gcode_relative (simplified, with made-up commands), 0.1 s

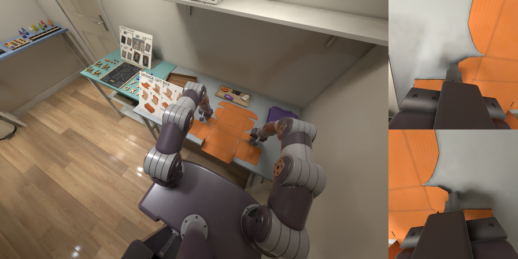R 572 -120 21, 18 15 -97, 3 -99 -14, 0. L 571 237 21, 16 -15 -98, -2 -99 14, 0. Base. Camera 4 34 853, 44 25 -86, 49 -87 0

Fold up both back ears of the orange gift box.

T1 G91 G1 X0.5 Y4.1 Z6.7 A0.3 B0.2 C-0.1 S0.3
T2 G91 G1 X-0.6 Y-4.3 Z7.3 A-0.2 B-0.3 C-0.1 S0.0
